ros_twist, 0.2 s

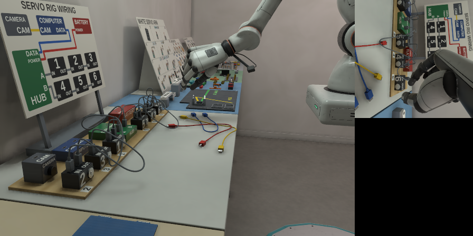R 637 -27 132, 55 -41 -73, 67 74 10, 3, tips 30 46 177, 30 88 178, 8 53 98, -14 52 85, -30 52 79. Base. Camera 407 1161 344, 22 -94 -28, -97 -23 1

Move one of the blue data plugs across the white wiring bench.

twist: {linear: {x: -0.103, y: 0.000, z: -0.080}, angular: {x: 0.07, y: -0.10, z: -0.55}}
gripper: {position: 0.004}
thumb: {thumb_x: 0.000, thumb_y: 0.000, thumb_z: 0.000}
index: {index_x: 0.000, index_y: 0.000, index_z: 0.000}
middle: {middle_x: 0.000, middle_y: 0.000, middle_z: 0.000}
ring: {ring_x: 0.000, ring_y: 0.000, ring_z: 0.000}
little: {little_x: 0.000, little_y: 0.000, little_z: 0.000}
cmd_vel: {linear: {x: 0.000, y: 0.000}, angular: {z: 0.00}}
